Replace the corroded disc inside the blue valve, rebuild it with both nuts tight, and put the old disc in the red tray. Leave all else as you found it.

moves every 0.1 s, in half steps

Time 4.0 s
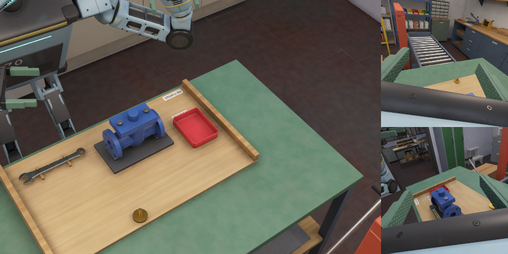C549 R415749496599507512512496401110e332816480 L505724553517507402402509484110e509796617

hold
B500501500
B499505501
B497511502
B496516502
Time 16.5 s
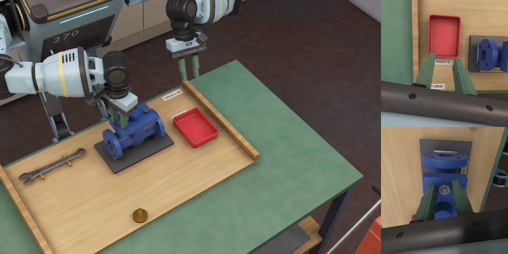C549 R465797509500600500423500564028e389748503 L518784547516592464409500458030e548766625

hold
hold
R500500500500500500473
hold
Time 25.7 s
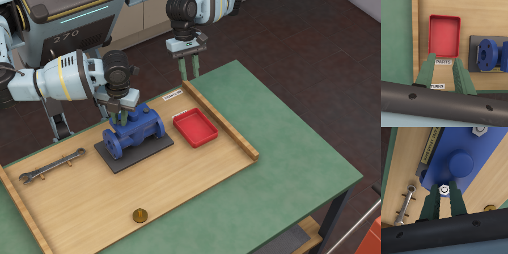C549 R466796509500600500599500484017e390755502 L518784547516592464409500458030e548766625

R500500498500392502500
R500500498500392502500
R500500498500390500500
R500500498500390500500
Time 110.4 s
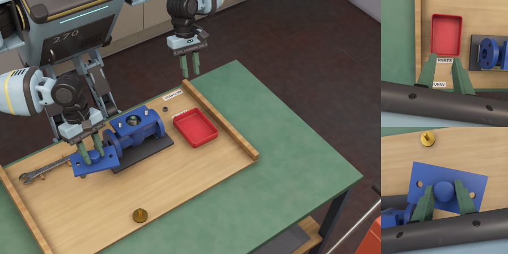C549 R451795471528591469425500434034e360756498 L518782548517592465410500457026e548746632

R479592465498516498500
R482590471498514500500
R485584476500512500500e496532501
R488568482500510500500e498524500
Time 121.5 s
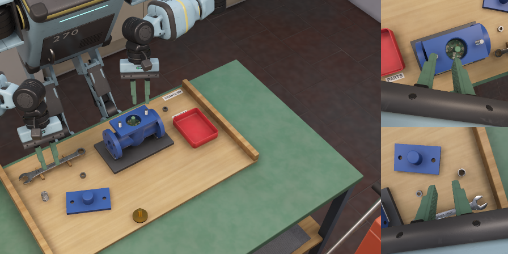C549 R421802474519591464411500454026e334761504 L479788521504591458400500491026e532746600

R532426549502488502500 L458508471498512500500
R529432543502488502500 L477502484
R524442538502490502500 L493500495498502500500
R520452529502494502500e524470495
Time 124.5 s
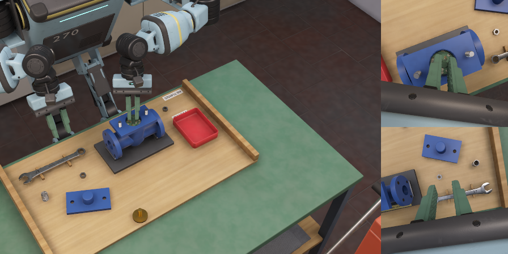C549 R429783485522592468417500445026e342752502 L476796514502590457400500495011e527751593

L500472500
L500472500
L500472500
L500472500
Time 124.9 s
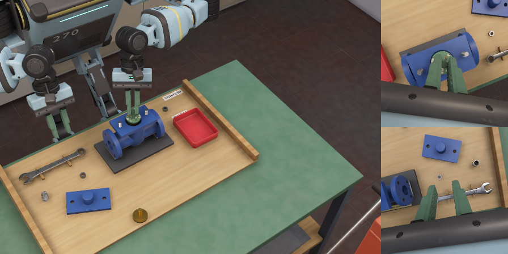C549 R429783485522592468417500445026e342752502 L475789514502590457400500496011e527748594

L500478500
L500484500
hold
hold
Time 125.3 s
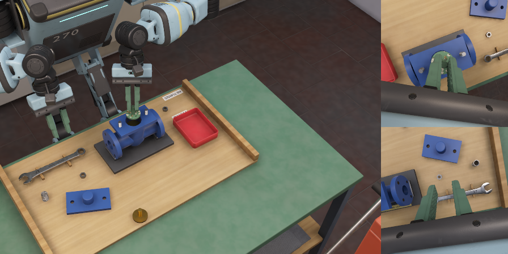C549 R429783485522592468417500445026e342752502 L476785514502590457400500496011e526746594

hold
L517490505500496500500
L535480514500494500500
L550472519500492500500
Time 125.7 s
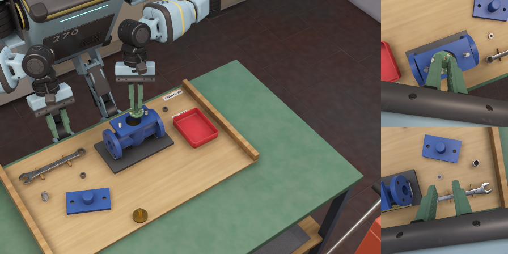C549 R429784485522592468417500445026e342752502 L478784514503590457400500494011e528745596

L561470523500488500500e528480539
L570474527500486500500
L575484529500486500500
L574502527500486500500
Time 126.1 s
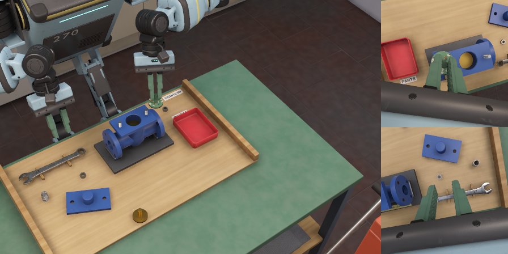C549 R429783485522592468417500445026e342752502 L494778520507590457401500484011e535743605

L570524525502486500500
L564548524502484500500
L559564523500484500500
L555574522500486500500
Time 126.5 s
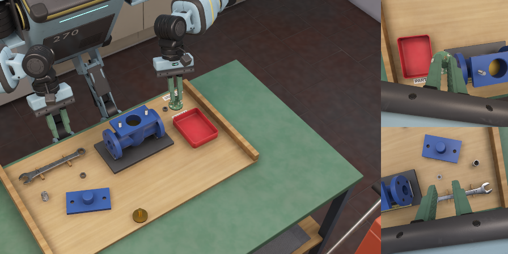C549 R429783485522592468417500445026e342752502 L509787526512590459404500472011e542749614

L553578520500486500500
L548572519500486500500
L542562518500488500500e513524524
L533550514500492500500
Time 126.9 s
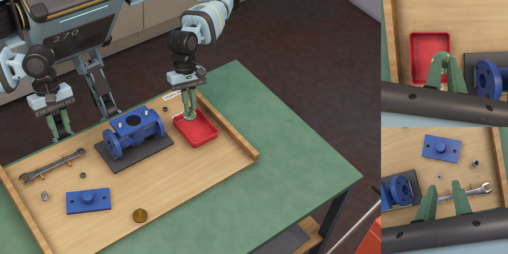C549 R429783485522592468417500445026e342752502 L520803530516590460407500462011e546756620

L524538510500494500500
L513522506
L504506501500498498500
hold
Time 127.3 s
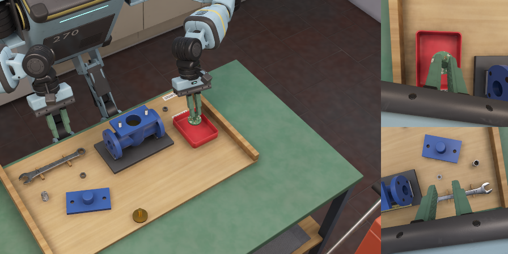C549 R429783485522592468417500445026e342752502 L524809531517590461408500460011e547759622

L498498500500500500500
L500500500
L500508500
L500516500
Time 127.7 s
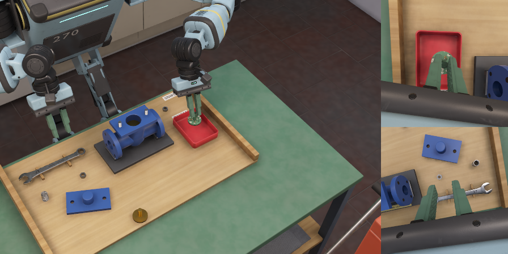C549 R429783485522592468417500445026e342752502 L524809531518590461409500459011e547759622

L500524500500502500500
L500530500
L500534500
L498532500
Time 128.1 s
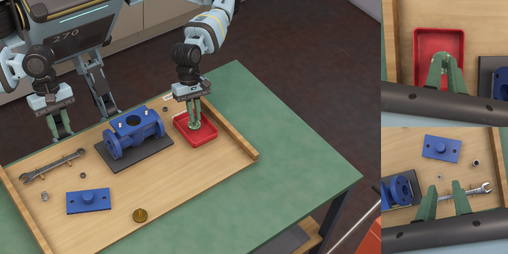C549 R429783485522592468417500445026e343752502 L524816531517590461408500460011e547763622

L498530502
L500522500
L500516500
L500508500
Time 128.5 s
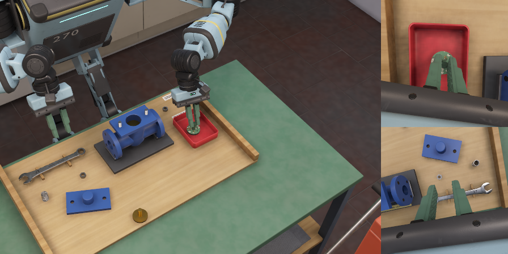C549 R429783485522592468417500445026e343752502 L523821531517590461408500460011e547765622

hold
L500502500
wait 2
R517510491 L500504500500500500515
R533518481500498500500 L500502500
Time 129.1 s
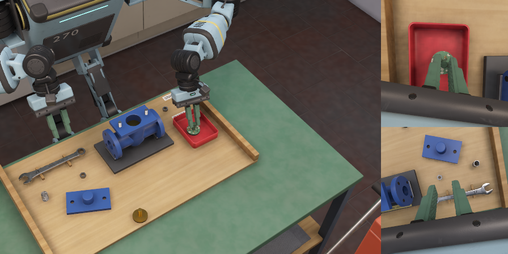C549 R430784485522592468417500445026e344752501 L523822531518590461408500460020e547766622

R544526473498496498500 L500490502
R551530468498496498500 L497474507
R562536464498494498500 L496460511e504474509
R572542460497494496500 L495450517502500500504
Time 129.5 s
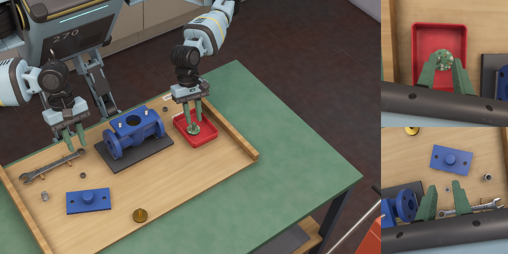C549 R441791478523592468419500442026e353755499 L523817532518590460408500460026e548763623

R573544457495494497500 L493438526502498502500
R575544455496494499500e562516496 L491426530502498502500
R577542457498494498500e571512501 L489418537504498501500
R575542457497494496500e570516503 L489416541504498501500
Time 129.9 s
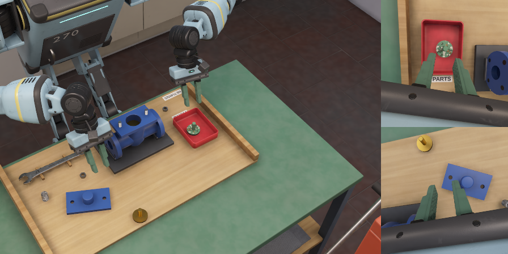C549 R458801468526591467421500438026e368759498 L521801539517591462409500459030e548755627

R575542455495494497500 L491420538502498502500
R573544457495494497500 L490434534504498501500
R568534461495494497500 L493438526502498502500
R557534467497494496500 L494456522502498502500
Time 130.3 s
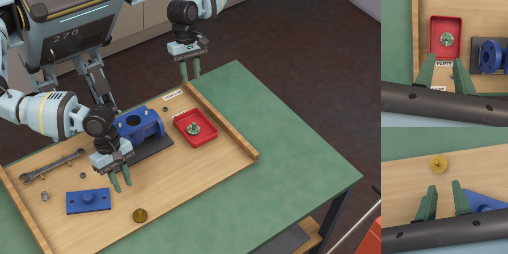C549 R473810458529590466424500435026e384764500 L519785547517592464409500458030e549748632

R546526473 L496478513
R537518479498496498500
R522510488
hold
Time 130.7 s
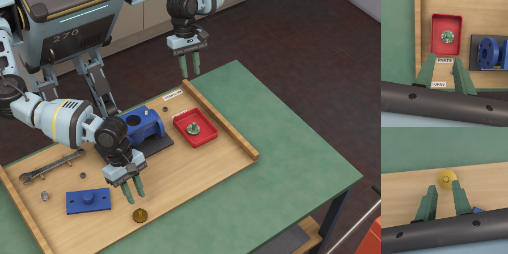C549 R481815454531589466426500433026e394766503 L518782549517592465410500457030e549747633

hold
hold
R503508495
R504518491
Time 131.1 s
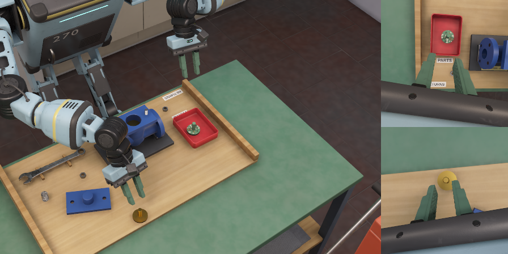C549 R481815453531589466426500433026e394767503 L518782549517592465410500457030e549747632

R508524490
R508524488
R508526488
R506524491
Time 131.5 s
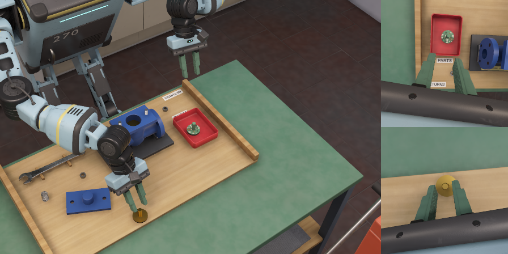C549 R483820451531589466426500433026e398769504 L518782549517592465410500457030e549747632

R505518493500502500500
R505510495
R504504497
hold
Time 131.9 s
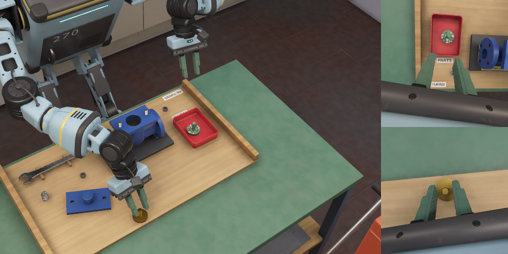C549 R484824450531589466426500433026e400771506 L518782549517592465410500457030e549747632

hold
R500500500500500500474
hold
hold
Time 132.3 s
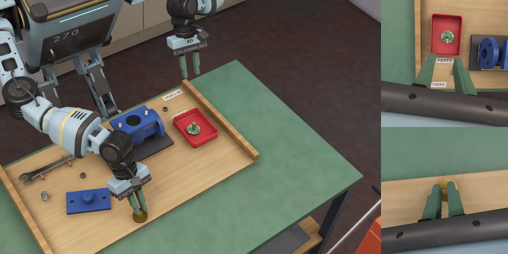C549 R484824450531589466426500433011e400771506 L518782549517592465410500457030e549747632

hold
hold
R500492502
R500484502
R500476500 L500498500
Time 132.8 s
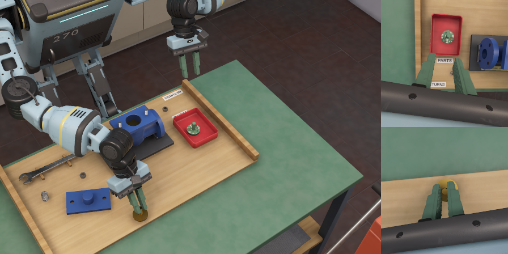C549 R484821450531589466426500433011e400770505 L518782549517592465410500457030e549747632

R500472498
R500472498
R498480500
R500488500
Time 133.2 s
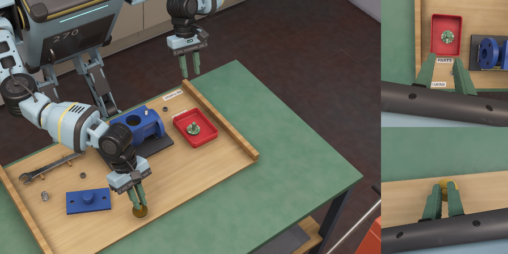C549 R484816450531589466426500433011e400767505 L518782548517592465410500457030e549747632

hold
hold
hold
R497488517500498500500
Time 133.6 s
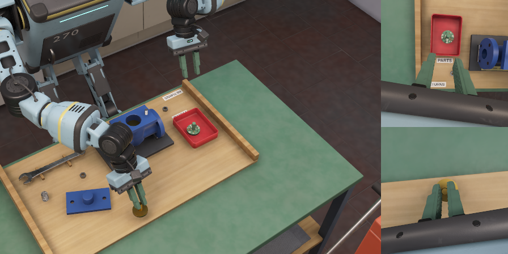C549 R484816450531589466426500433011e400767505 L518782548517592465410500457030e549747632

R494472534500496500500
R492460544500494500500
R492454556500492500500
R492444567500490500500
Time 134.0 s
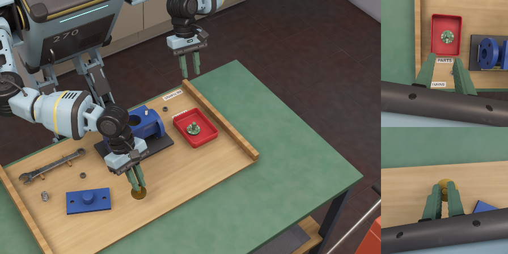C549 R483806461533589467429500429011e392763502 L518782548517592465409500457030e549747632

R490438573502490500500
R488434578502490500500
R488434578500490502500
R490434577500488502500
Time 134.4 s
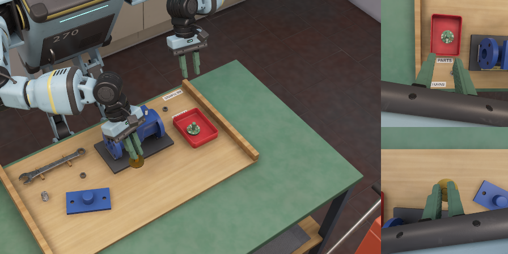C549 R480792478535589470435500424011e386757501 L518782548517592465410500457030e549747632

R491438579502488500500e488464500
R489448581502490500500e492468502
R489460583500490500500e496474503
R489480583500490500500e494484501
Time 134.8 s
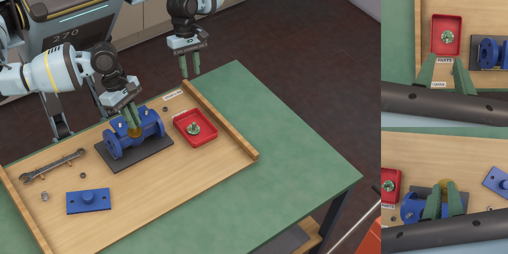C549 R478781496538588473441500419011e384750501 L518782548517592465410500457030e549746632

R489496583502490502500
R490516573502490502500
R491524561500492500500
R493532546500494500500
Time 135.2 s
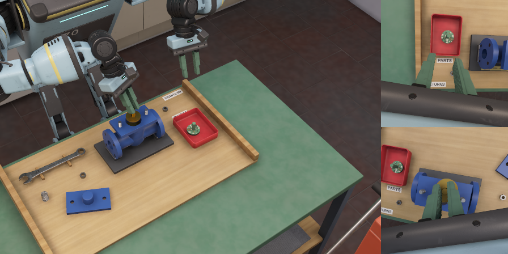C549 R476785511539589475447500415011e383750501 L518782548517592465410500457030e549747632

R496528533
R499524518
R501518506
R500510500
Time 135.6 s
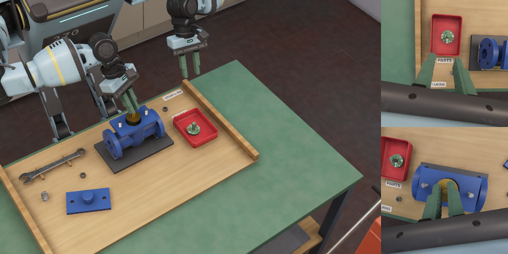C549 R476790515539589476447500415011e384753500 L518782548517592465410500457030e549747632

hold
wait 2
R500502500500498500500
R500504500
R500506500
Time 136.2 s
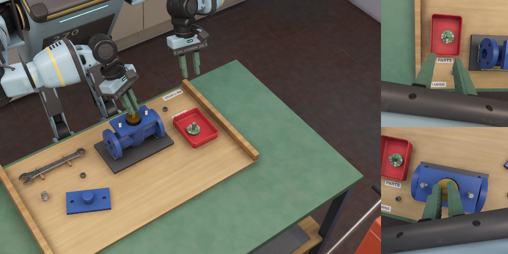C549 R476790515539589476448500415011e384753500 L518782548517592465410500457030e549747632

R500508500
R500510500
R500510500
R500510500
